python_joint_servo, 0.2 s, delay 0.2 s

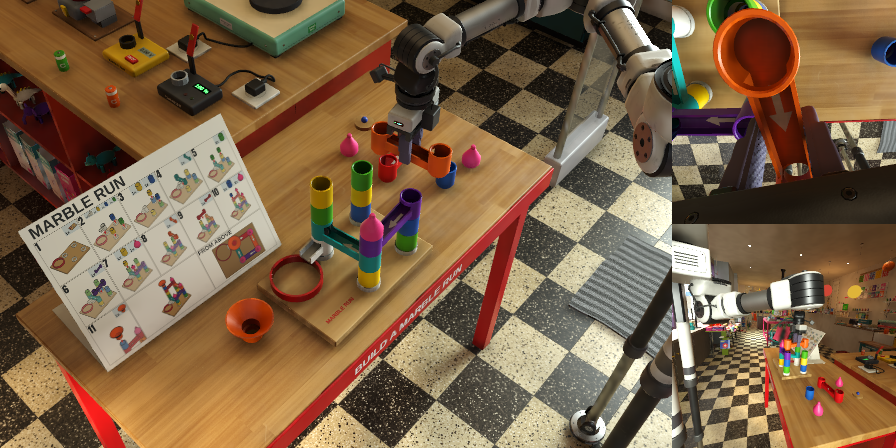R joints 58 100 -89 120 -81 86 65, 658 18 232, -1 0 -100, -7 -100 0, 30. Torso joints 674. Base. Camera 317 968 1145, 31 -59 -74, -89 -46 0
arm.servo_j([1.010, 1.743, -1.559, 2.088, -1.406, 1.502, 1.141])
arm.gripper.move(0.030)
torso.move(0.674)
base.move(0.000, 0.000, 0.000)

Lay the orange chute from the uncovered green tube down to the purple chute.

arm.servo_j([0.881, 1.733, -1.612, 1.990, -1.438, 1.469, 1.327])
arm.gripper.move(0.000)
